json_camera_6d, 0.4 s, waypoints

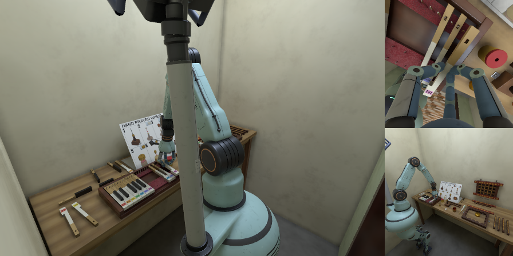R -149 202 1040, -9 93 34, 66 -21 73, 7, tips 0 -17 146, 5 7 143, -5 7 143. Base. Camera 649, 1 -93 -37
{"arm": {"position": [-0.149, 0.202, 1.040], "rotation": [-0.749, -0.289, 0.596, 0.656, -0.205, 0.726], "gripper": 0.007, "thumb": [0.000, -0.017, 0.146], "index": [0.005, 0.007, 0.143], "middle": [-0.005, 0.007, 0.143]}, "base": [0.000, 0.000, 0.000]}

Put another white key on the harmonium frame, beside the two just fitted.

{"arm": {"position": [-0.151, 0.202, 1.047], "rotation": [-0.750, -0.291, 0.594, 0.656, -0.218, 0.722], "gripper": 0.014, "thumb": [0.000, 0.008, 0.131], "index": [-0.016, -0.010, 0.124], "middle": [0.016, -0.010, 0.124]}, "base": [0.000, 0.000, 0.000]}
